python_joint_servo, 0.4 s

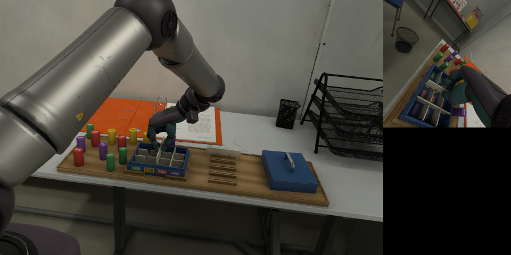R joints 35 61 4 62 -142 -73 49, 596 -199 78, 12 4 -99, 17 98 6, 0, tips 15 39 124, 24 52 125, 6 53 125, -11 43 56, -22 42 51. Torso joints 626. Base. Camera -205 -222 538, 90 -7 -44, -4 -100 8
arm.servo_j([0.604, 1.066, 0.070, 1.086, -2.481, -1.275, 0.854])
arm.gripper.move(0.000)
arm.move_thumb(0.015, 0.039, 0.124)
arm.move_index(0.024, 0.052, 0.125)
arm.move_middle(0.006, 0.053, 0.125)
arm.move_ring(-0.011, 0.043, 0.056)
arm.move_little(-0.022, 0.042, 0.051)
torso.move(0.626)
base.move(0.000, 0.000, 0.000)

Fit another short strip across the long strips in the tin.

arm.servo_j([0.587, 1.101, 0.052, 1.037, -2.494, -1.314, 0.900])
arm.move_thumb(0.017, 0.048, 0.121)
arm.move_index(0.023, 0.048, 0.124)
arm.move_middle(0.006, 0.049, 0.123)
arm.move_ring(-0.010, 0.043, 0.056)
